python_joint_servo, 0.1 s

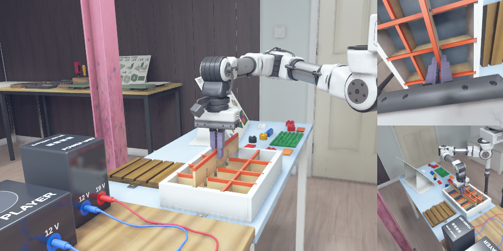R joints 28 97 -84 125 -80 91 -7, 560 223 97, 0 0 -100, 97 24 0, 5. Torso joints 517. Base. Camera 51 938 385, 63 -74 -23, -77 -64 -4
arm.servo_j([0.495, 1.701, -1.458, 2.181, -1.399, 1.586, -0.123])
arm.gripper.move(0.005)
torso.move(0.517)
base.move(0.000, 0.000, 0.000)

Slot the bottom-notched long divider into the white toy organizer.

arm.servo_j([0.495, 1.695, -1.469, 2.184, -1.410, 1.580, -0.122])
arm.gripper.move(0.000)
